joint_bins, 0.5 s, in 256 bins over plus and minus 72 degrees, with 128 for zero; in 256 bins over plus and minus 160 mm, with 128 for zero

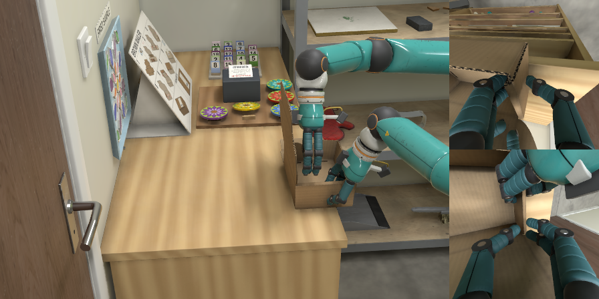R joints 126 30 -65 55 99 -83 -38, 632 87 101, 5 38 -92, -4 92 38, 9, tips 0 -15 146, 12 12 147, -12 10 147. L joints 111 66 -69 112 75 -72 -18, 582 104 29, 40 -20 -89, 8 98 -18, 3, tips 0 10 144, 12 -11 145, -12 -10 146. Torso joints 313. Base. Camera 820 1253 801, 0 -88 -48, -100 2 -4

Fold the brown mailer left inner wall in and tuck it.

124 140 132 141 134 124 167 208 128 94 128 128 161 127 128 162 128 128 128 128 128 128 128 128 0 128 128 128 128 128 128 128 128 128 128 128 128 128
